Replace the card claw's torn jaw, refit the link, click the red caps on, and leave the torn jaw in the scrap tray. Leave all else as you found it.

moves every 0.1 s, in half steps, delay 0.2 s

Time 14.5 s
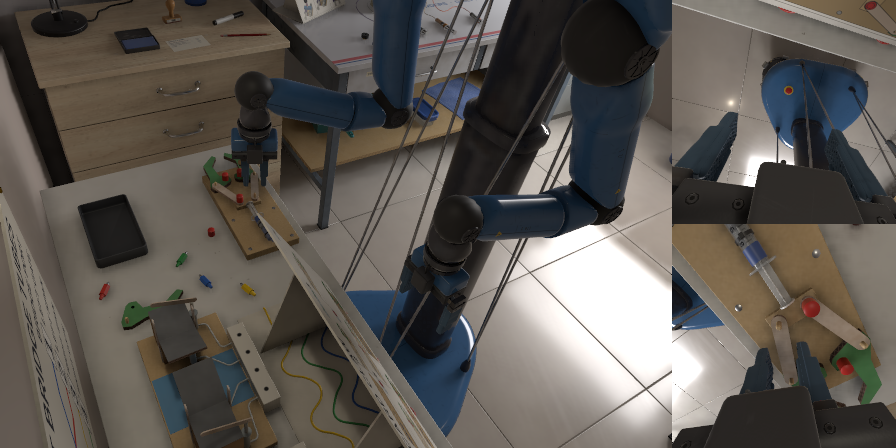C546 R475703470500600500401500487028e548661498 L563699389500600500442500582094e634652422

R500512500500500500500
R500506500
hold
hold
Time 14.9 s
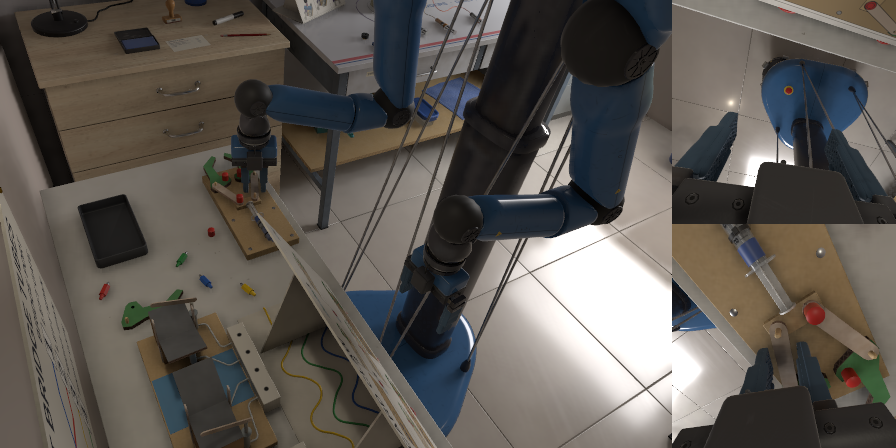C546 R475706470500600500401500486028e548661498 L563699389500600500442500582094e634652422

R502500501500500500472
hold
hold
hold
hold
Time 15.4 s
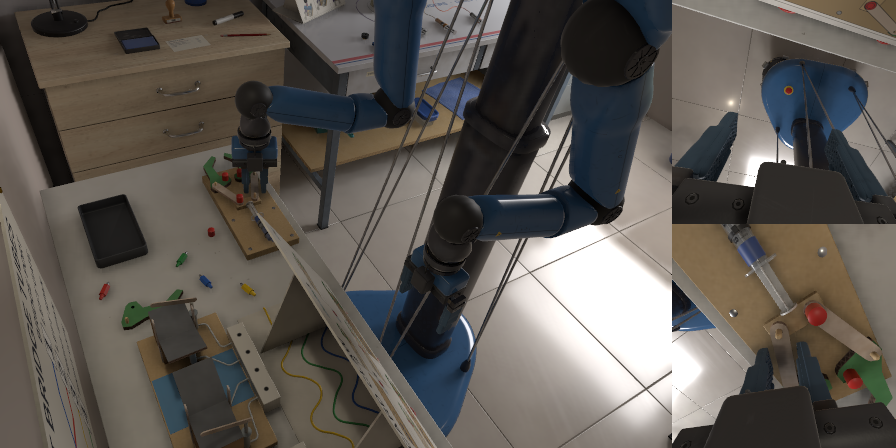C546 R475707470500600500401500486017e548661498 L563699389500600500442500582094e634652422

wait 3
R500496500
R500492500
R500486500
R500484500
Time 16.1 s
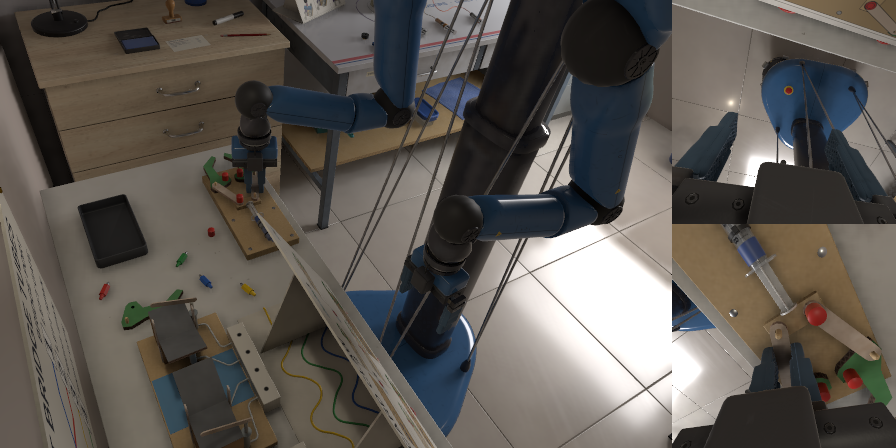C546 R475706470500600500401500486017e548661498 L562699389500600500442500582094e634652422

R500480500
R496476499
R486472492
R468474481
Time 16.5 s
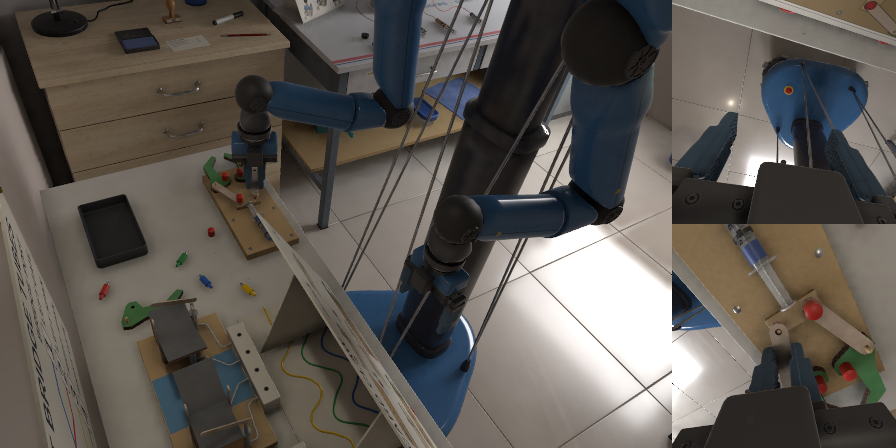C546 R475702470500600500401500486017e547661498 L562699389500600500442500582094e634652422

R443484466
R420496456
R412500450
R414506450
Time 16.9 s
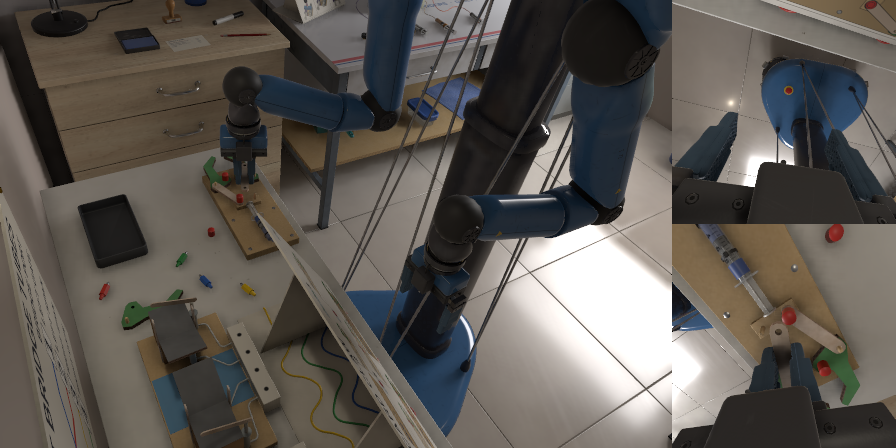C546 R465698465500600500401500486017e533663492 L563699389500600500442500582094e634652422

R434522462
R455540476
R478544488
R495540497
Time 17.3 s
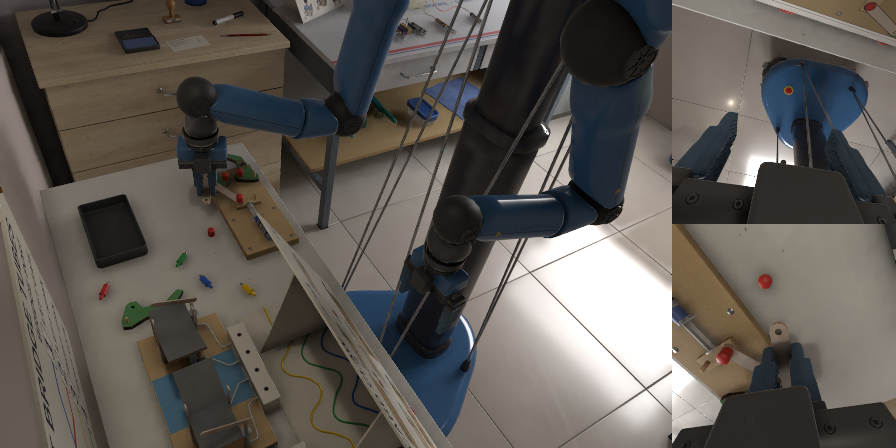C546 R448701455501600500401501486017e518661486 L562699389500600500442500582094e634652422

R500524500
hold
hold
R500514500
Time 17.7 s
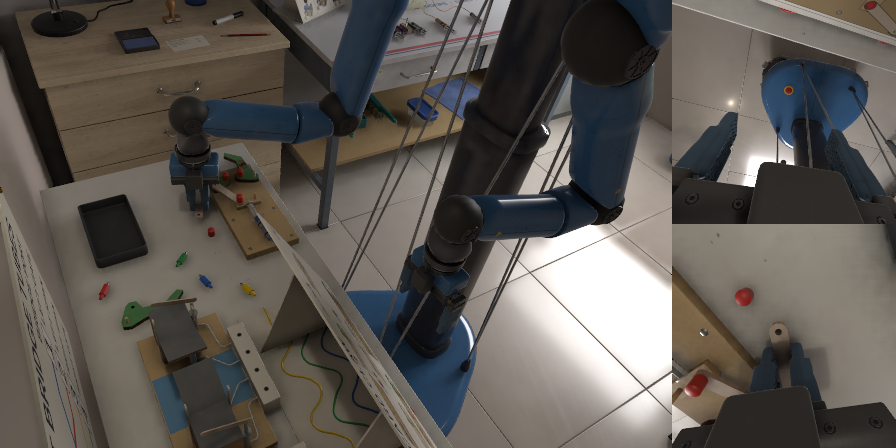C546 R446708454500600500401500486017e519661486 L563699389500600500442500582094e634652422

R500526500
R502524501
R502516501499500502512
R502508501
